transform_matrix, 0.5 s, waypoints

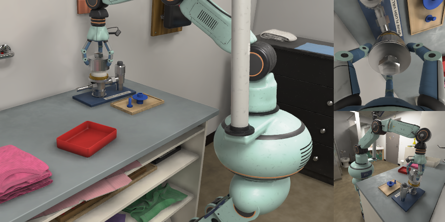R 621 118 171, -1 1 -100, -64 77 1, 83, tips 0 -50 147, 44 25 147, -42 24 147. Base. Camera -522 1158 607, 55 -74 -39, -79 -61 7
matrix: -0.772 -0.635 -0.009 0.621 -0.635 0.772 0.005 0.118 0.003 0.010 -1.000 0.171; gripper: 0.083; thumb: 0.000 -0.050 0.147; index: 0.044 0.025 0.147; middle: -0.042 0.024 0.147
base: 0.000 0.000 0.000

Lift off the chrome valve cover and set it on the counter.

matrix: -0.772 -0.636 -0.010 0.570 -0.636 0.771 0.006 0.162 0.003 0.011 -1.000 0.196; gripper: 0.068; thumb: 0.000 -0.035 0.145; index: 0.023 0.013 0.143; middle: -0.023 0.013 0.143
